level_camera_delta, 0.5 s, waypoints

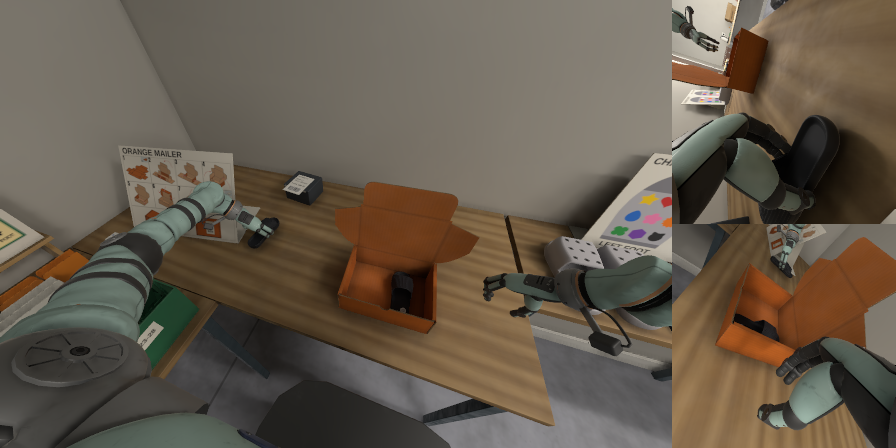R 336 462 208, 0 100 -1, -67 0 74, 36, tips 13 15 104, 18 63 105, 3 64 105. L -269 575 523, 16 93 34, -90 0 43, 44, tips 12 -5 105, 18 -60 105, 3 -62 104. Base. Camera 1424, -2 72 70, 100 3 0

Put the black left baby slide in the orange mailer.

R500500499500500500501t500500500i500500500m500499500 L557447457500497500481t501483499i500514497m500506499 B500500500
